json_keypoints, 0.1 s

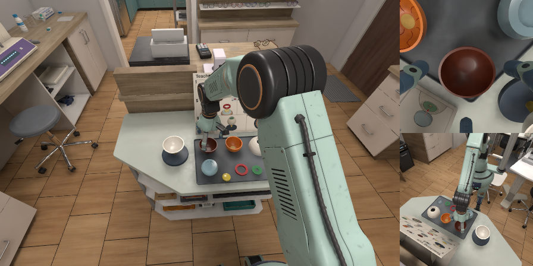R 539 50 88, 0 -1 -100, -1 100 -1, 99, tips 0 -58 147, 50 29 147, -50 28 146. Base. Camera 49 194 718, 64 -14 -76, -21 -98 0
{"arm": {"points": [539.0, 50.7, 208.2, 539.4, -9.3, 88.5, 538.5, 109.5, 87.9], "thumb": [0.0, -57.5, 146.7], "index": [49.6, 28.6, 146.7], "middle": [-50.0, 28.4, 146.5]}, "base": [0.0, 0.0, 0.000]}

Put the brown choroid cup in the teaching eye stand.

{"arm": {"points": [537.0, 51.1, 182.2, 537.5, -9.0, 62.5, 536.5, 110.0, 61.9], "thumb": [0.0, -57.7, 146.0], "index": [50.2, 28.6, 146.5], "middle": [-50.2, 28.7, 146.4]}}
